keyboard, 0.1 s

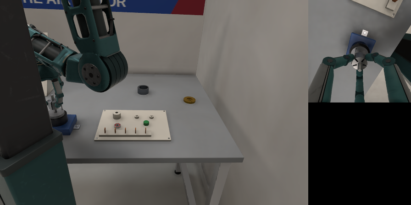R -336 371 640, 0 100 -1, -16 -1 -99, 33, tips 0 -24 152, 21 12 152, -22 13 152. Base. Camera 485, 2 49 87, 100 -4 0

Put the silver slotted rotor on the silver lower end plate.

> f1 x15
